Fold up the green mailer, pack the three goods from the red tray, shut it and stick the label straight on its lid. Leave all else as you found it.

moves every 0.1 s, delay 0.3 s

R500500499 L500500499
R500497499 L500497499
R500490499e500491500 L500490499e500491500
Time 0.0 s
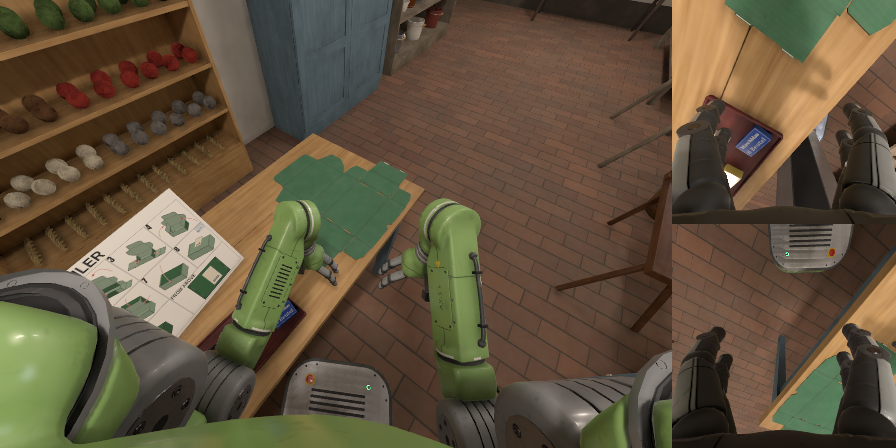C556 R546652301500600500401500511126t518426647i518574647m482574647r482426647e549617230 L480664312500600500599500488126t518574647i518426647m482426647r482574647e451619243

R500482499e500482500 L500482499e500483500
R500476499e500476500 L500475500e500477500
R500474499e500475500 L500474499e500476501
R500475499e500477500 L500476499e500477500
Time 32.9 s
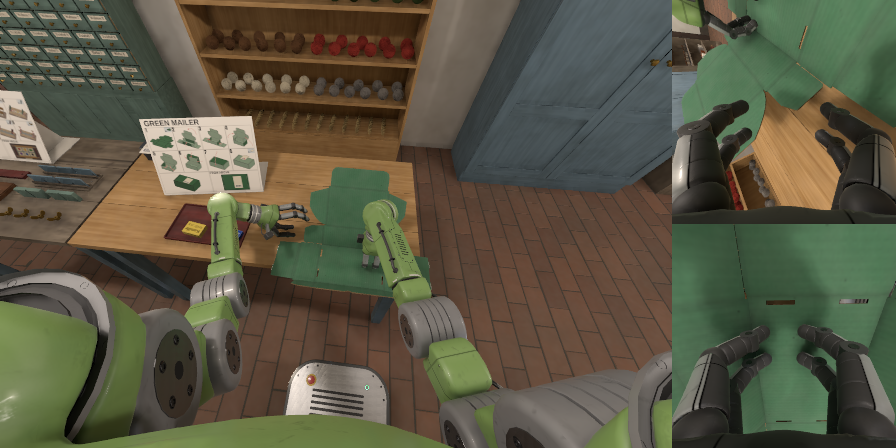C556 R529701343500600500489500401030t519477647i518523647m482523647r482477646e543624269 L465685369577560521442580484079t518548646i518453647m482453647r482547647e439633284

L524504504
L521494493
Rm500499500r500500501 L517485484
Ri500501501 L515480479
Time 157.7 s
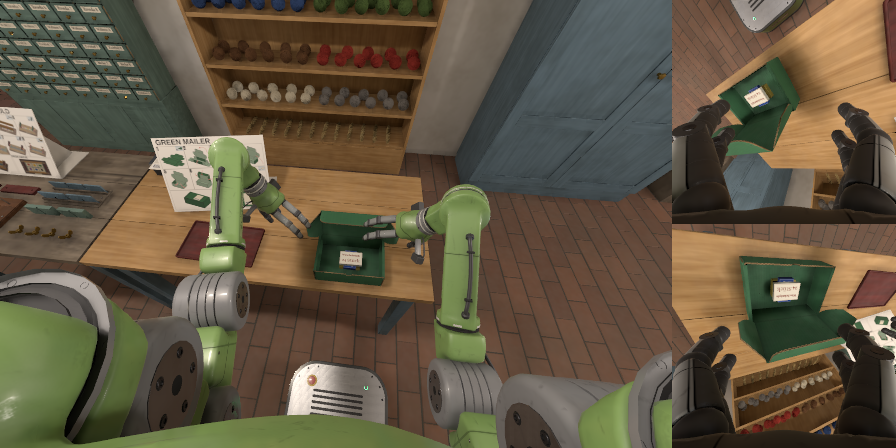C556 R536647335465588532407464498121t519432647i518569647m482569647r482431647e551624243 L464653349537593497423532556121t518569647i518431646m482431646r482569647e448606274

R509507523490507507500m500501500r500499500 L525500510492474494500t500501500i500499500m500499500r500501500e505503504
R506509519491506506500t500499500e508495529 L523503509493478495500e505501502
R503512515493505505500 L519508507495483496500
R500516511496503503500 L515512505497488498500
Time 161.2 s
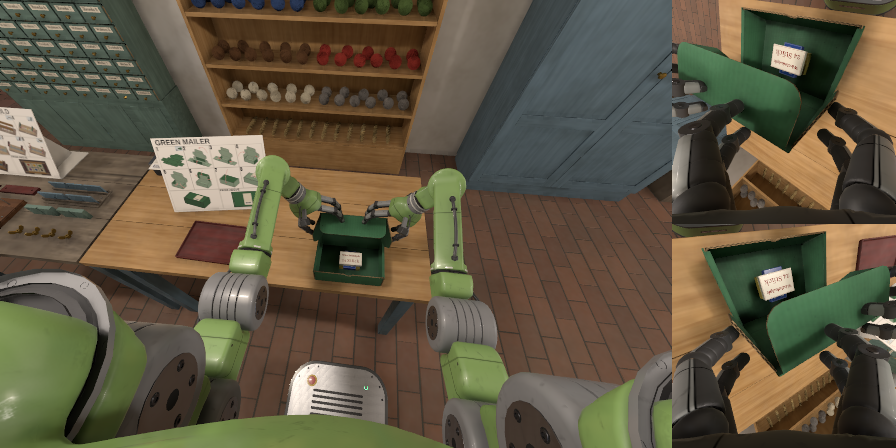C556 R534665353453587515417451527096t519442648i518554648m482552648r482448648e554621267 L490664357548587505413548490094t518557648i518447648m482450648r482551648e454614277

R496503493t500508500i500490500m500494499r500506499 L501502493t500492500i500509500m500506500r500494500
R496503491t500508500i500489500m500494500r500506500 L501502491t500492500i500509500m500506500r500494500
R497503489t500508500i500488500m500494500r500506500 L501503489t500492500i500510500m500506500r500494500
R497504489500500499500t500508500i500488500m500494500r500505500 L500503489501500500500t500492499i500510499m500506499r500494499
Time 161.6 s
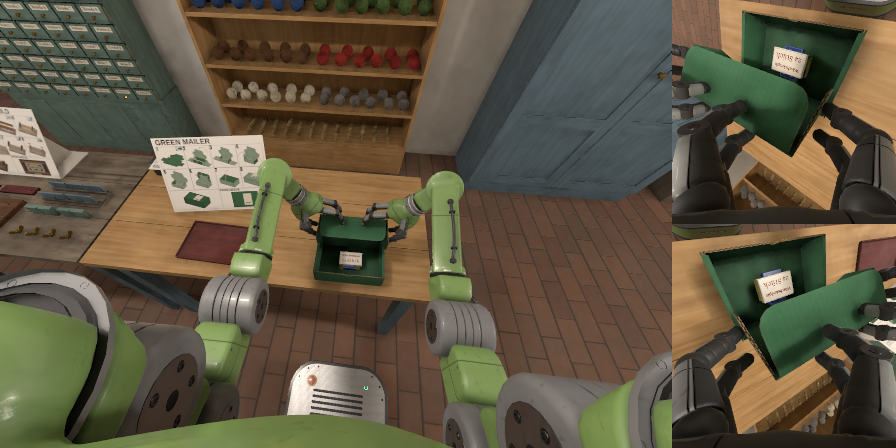C556 R533666351453587515417451527085t519449647i518550646m482546647r482455647e553622266 L491665355548587505413549491081t518549646i518452647m482458647r482543647e454614275

R497505489501500499500t500507499i500488499m500495499r500505499 L500504488t500492499i500511499m500507499r500493499
R498505488502500499500t500508499i500487499m500494499r500506499 L500505488502500500500t500492500m500509499r500492499
R498506488502500499500t500507499i500486499m500494499r500508499 L500506488502500500500t500492500i500507500m500509499r500492499
R498506488503500499500t500507500i500488500m500494500 L499506487503500500500t500493500i500507500m500509499r500492499
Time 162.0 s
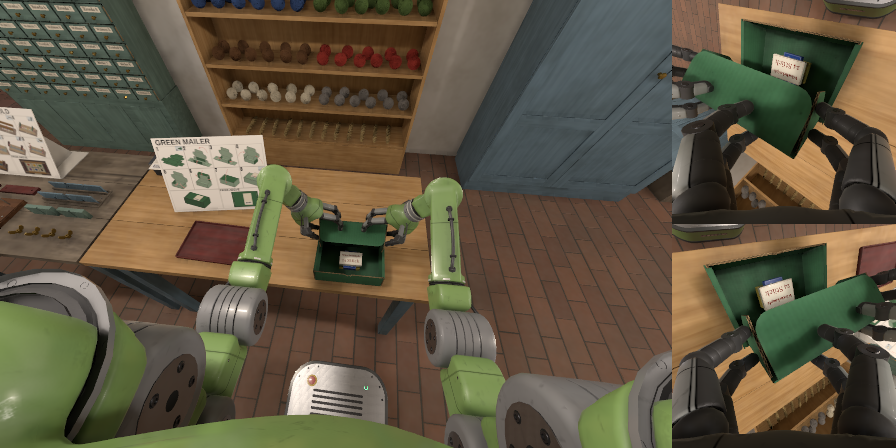C556 R531667348453587515417451526073t519456647i518545646m482539647r482461647e553623262 L492666351548587506413549491066t518541646i518460646m482462646r482538647e454616271

R499507488504501499500t500506500i500488500m500494500r500508500 L499507487504500500500t500494499i500509499m500509499r500491499
R499508487506501499500t500506500i500488499m500494499r500509499 L499508487506500499500t500493499i500509499m500510499r500490499
R499509487507501499500t500507500i500486499m500492499r500511499 L499508487507500499500t500495499i500506499m500507499r500493499
R499509487509500499500t500505499i500488499m500494499r500508499 L499509487508500500500t500496500i500503500m500505500r500495500
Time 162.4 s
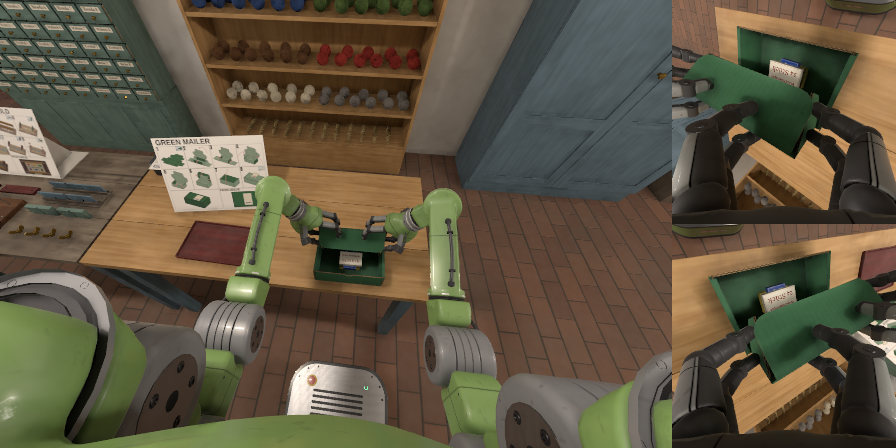C556 R531669343454587519416451524061t518463646i518540646m482535646r482463646e552626256 L491669347549587510413549493056t518536646i518464646m482466646r482535646e453618265

R499509488509501499500t500503500i500492500m500496500r500506500 L500509487509499500500t500497500i500501501m500504500r500497500
R499509488509501498500i500494500m500498500r500504500 L500509487510499499500t501498500i500500501m500503500r500498500
R499509489510501498500t500502500i500495500m500499500r500503500 L500509488510500499500m500502500
R499509490510501499500t500502500i500497500r500502500 L499509490510500499500t500498500i500499500r500498500
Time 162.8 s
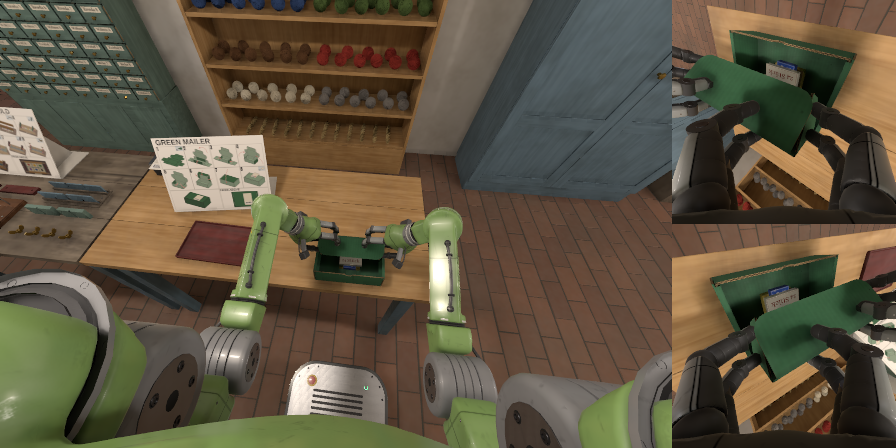C556 R530672338455584529416449517058t518463647i518538646m482534646r482464646e551630245 L491672342550584520414551499055t518536647i518465646m482467646r482534646e452622255

R499509490510501499500t500501500m500500499 L500509490510500499500m500501500r500499500
R499509490510501499500i500498500r500501500 L500509490510499499500t500499500i500499500
R499507493508500499500m500501500 L500506492507499500500
R500503496 L500503496504500500500
